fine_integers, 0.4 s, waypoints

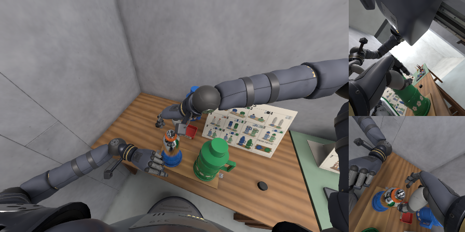R 400 40 1084, 0 0 -100, 45 89 0, 70, tips 15 4 124, 24 89 125, 7 89 125, -10 40 66, -21 39 59. L 251 57 996, -15 -80 -58, 36 50 -79, 2, tips 15 -35 125, 16 -59 126, 6 -44 74, -10 -40 66, -21 -39 59. Base. Camera 128 6 1481, 65 5 -76, 7 -100 0
40042,4026,108439,-7340,-30545,-12,6951,1521,435,12427,2417,8908,12525,654,8865,12530,-972,4029,6599,-2148,3934,5934,25086,5687,99576,6172,26888,-14318,170,1457,-3462,12460,1570,-5892,12577,629,-4373,7436,-967,-4030,6636,-2139,-3928,5932,0,0,0

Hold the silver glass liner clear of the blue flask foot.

40075,4061,106976,-7360,-30516,-4,5755,1521,1035,12427,2417,8308,12525,654,8365,12530,-975,4037,6556,-2131,3934,5937,25058,5703,99569,6045,26892,-14297,211,1453,-3467,12458,1525,-5906,12595,620,-4361,7364,-970,-4035,6651,-2122,-3931,5922,-3,1,6
